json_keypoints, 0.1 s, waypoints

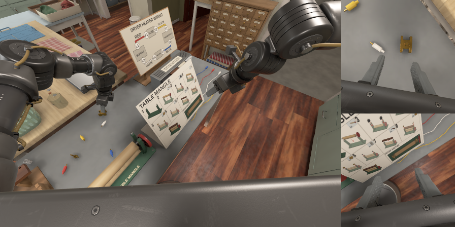R 484 -203 308, 37 21 -91, 49 -87 0, 64. L 592 356 86, -6 36 -93, 100 -2 -7, 52. Base. Camera 122 -3 693, 56 -3 -83, -5 -100 0
{"right": {"points": [440.2, -227.9, 416.3, 463.6, -166.1, 307.7, 505.0, -239.1, 307.5]}, "left": {"points": [599.0, 313.3, 198.1, 628.0, 355.4, 83.7, 556.2, 356.9, 88.7]}, "base": [0.0, 0.0, 0.000]}

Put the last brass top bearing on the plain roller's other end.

{"right": {"points": [440.1, -227.1, 416.5, 463.1, -166.2, 307.3, 504.5, -239.1, 307.6]}, "left": {"points": [614.4, 315.4, 179.4, 643.4, 367.9, 69.4, 571.9, 359.8, 70.3]}, "base": [0.1, 0.0, 0.000]}
